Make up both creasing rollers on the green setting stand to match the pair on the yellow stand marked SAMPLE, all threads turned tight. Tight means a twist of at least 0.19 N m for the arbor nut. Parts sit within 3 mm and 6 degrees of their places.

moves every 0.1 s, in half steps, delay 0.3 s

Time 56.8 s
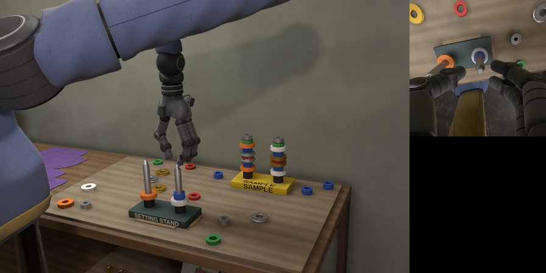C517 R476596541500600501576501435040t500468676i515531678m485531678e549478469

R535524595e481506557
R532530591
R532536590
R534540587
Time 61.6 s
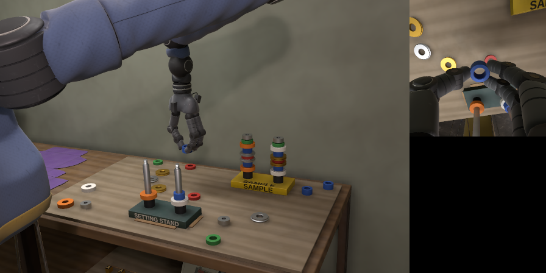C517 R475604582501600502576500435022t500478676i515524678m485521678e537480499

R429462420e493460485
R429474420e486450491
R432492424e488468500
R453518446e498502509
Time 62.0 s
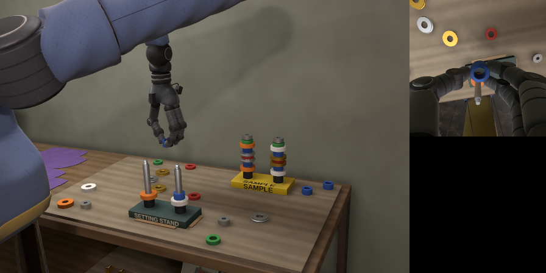C517 R461594565501600502576500434022t500478676i515524678m485521678e536473495

R474536472e503524514
R490528490
R495508497
hold
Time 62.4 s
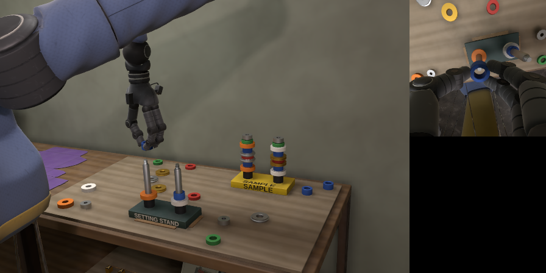C517 R450595551501600501576500435022t500478676i515524678m485521678e534470497

R495496497
hold
hold
R498500500
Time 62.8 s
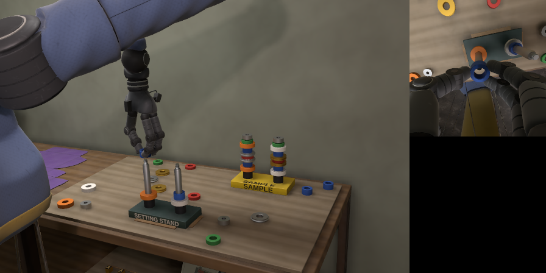C517 R450597550501600501576500435022t500478676i515524678m485521678e534471497

R498500502
R496498501
hold
hold
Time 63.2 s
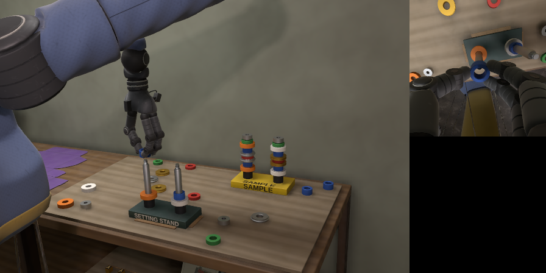C517 R450598551501600500576500435022t500478676i515524678m485521678e534471498

hold
R498512498
R497526496
R497532496
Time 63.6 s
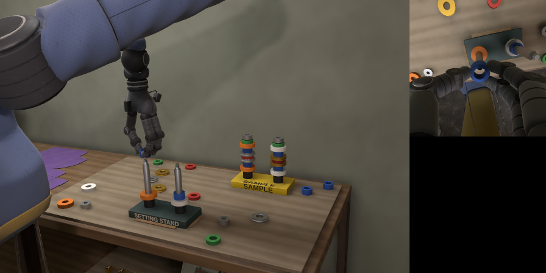C517 R450598551501600501576500435022t500478676i515524678m485521678e534471498

R498534498
R498550498e505534513
R496566499t500516494i500486496m500487496e504544520
R498578498t500514495i500488496m500489496e506558521
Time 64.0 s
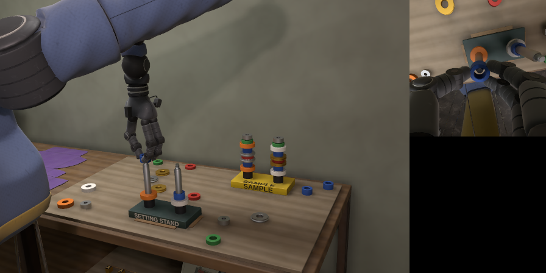C517 R450604551501600500576500435022t500478676i515524678m485521678e535476500

R498580498t500512496i500489497m500491497e508560519
R498562498t500509497i500491497m500493498e507548513
R498536498t500507498i500493498m500494498e505532505
R498516498t500503499i500498499m500498499e507518496
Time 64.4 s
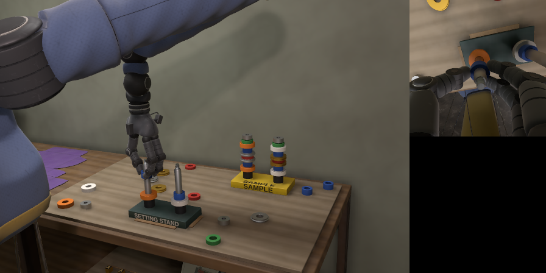C517 R450619550500600500576500435022t500478676i515524678m485521678e534487506

R498506498t500499500i500501500m500501500e505510495
Rt500498500i500502500m500502500
Rt500498500i500503500m500503500
Ri500502500m500502500
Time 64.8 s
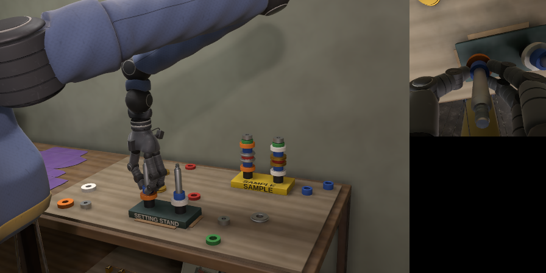C517 R450627550500600500576500435024t500477676i515525678m485522678e534491508

hold
R498494498t500498500i500501500m500502500
R496478499
R496456499t500498500m500502500
R496432499t500498500m500502500
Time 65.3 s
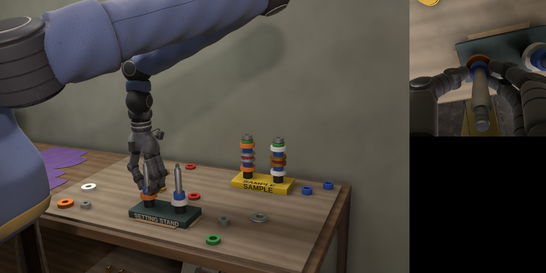C517 R450627550500600501576500435030t500474676i515527678m485525678e534490508

R498414498t500498500e502446469
R498408500e503440465
R496408501e501444465
R496426501498500500500e500458471
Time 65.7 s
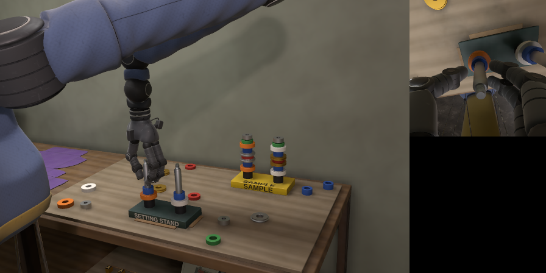C517 R450614550501600501576500435034t500471676i515528678m485528678e535482503

R498446500e502470477
R498472500
hold
hold
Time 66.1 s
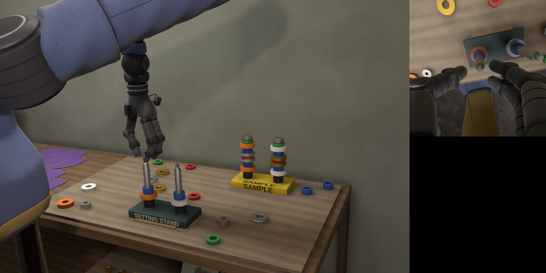C517 R450598550500600501576500434035t500471676i515528678m485528678e534471497

Rt500499500i500501500m500501500
Rt500491504i500509503m500509503
Rt500472506i500528505m500528505
Rt500450503i500548503m500548503
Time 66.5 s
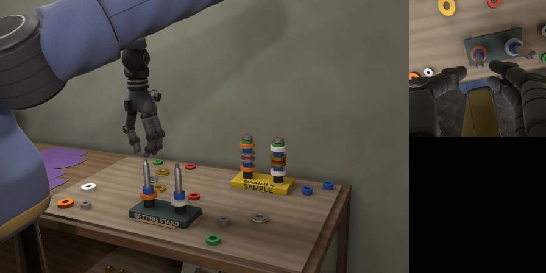C517 R450597551500600500576500434035t500470676i515528678m485528678e534470497

Rt500453497i500549497m500549497
Rt500467494i500530495m500531495
Ri500517495m500517495
Rt500493498
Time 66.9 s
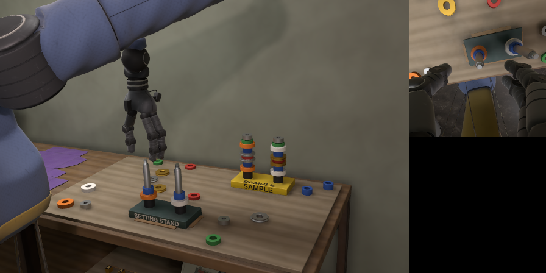C517 R450597550500600500576500434128t500424681i515574683m485574683e534470497

Rt500497499m500504499
R496496501t500503499i500496500m500496500
R497488517t500512500i500488500m500487500
R498482539t500511500i500488500
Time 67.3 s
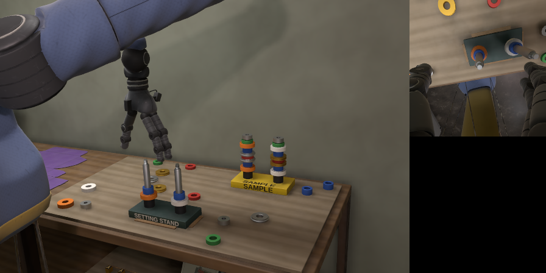C517 R450597551500600500576500434152t500408677i515590678m485590678e534470497

R499494567t500510500i500489500m500489500
R500512592t500508500i500489500m500489500e473508548
R500526602i500489500m500488500
R500532602t500506500i500489500m500489500
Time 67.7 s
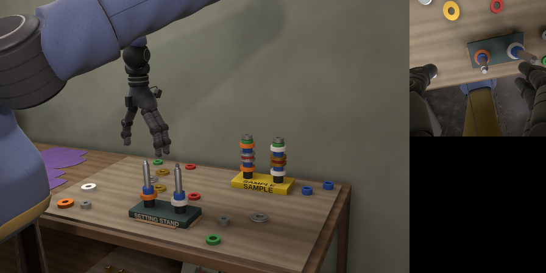C517 R450595559500600500576500435133t500421677i515576678m485576678e532470501

R501538598t500506499i500489500m500488500
R501540596502500498500t500508499i500489500m500488500e465532562
R501542596t500508500i500489500m500488500e459530563
R500542594t500509500i500489500m500488499e461532559
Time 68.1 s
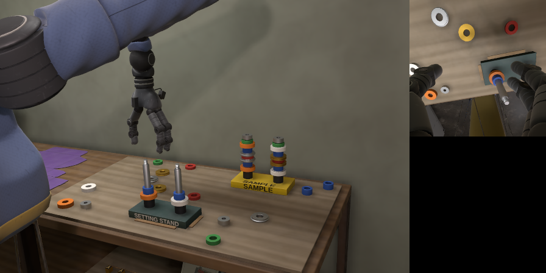C517 R450603582500600499576499435110t500429677i515562678m485562678e524475515

R500546594t500509500i500488496m500488493e459538559
R500548594t500510500i500488491
R502552591t500510500i500495495m500495493
R501554589502502498500t500509499i500497495
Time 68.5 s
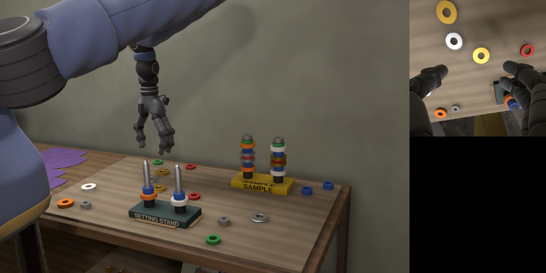C517 R450612602501600498576498435084t500440677i515548677m485545676e515481529

R501560587t500511491
R500562582t500502500i500497498m500498499
R499558559t500507501i500494498m500494499
R497548537t500503495i500501500m500501500
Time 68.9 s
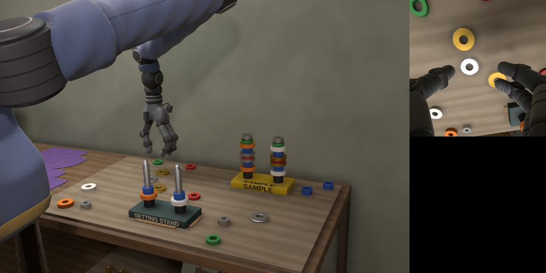C517 R451625623501600498575498434065t500453674i515540670m485540669e504491541

R499526516t500506497i500499500m500499500
R498508502t500508495i500496499m500496499
Rt500499497i500502500m500502500
hold
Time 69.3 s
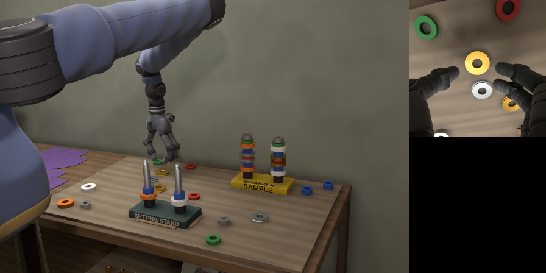C517 R451636632501600498575498434057t500459670i515538669m485538669e497500548

R498502498
R496524499
R496544499e488530513
R496548499
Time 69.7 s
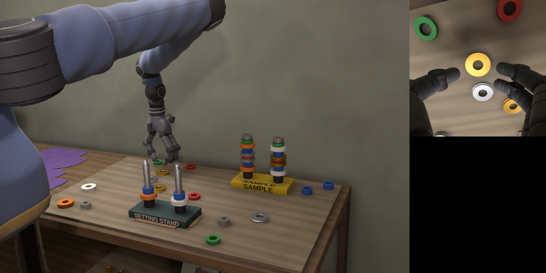C517 R451636632501600499575498434059t500459668i515539669m485540669e498500548

R496538499t500502498i500496494m500496494
R495530497t500504496i500500499m500499500
R497524496t500505499i500498500m500497500
R499520494t500509498i500494500m500494500
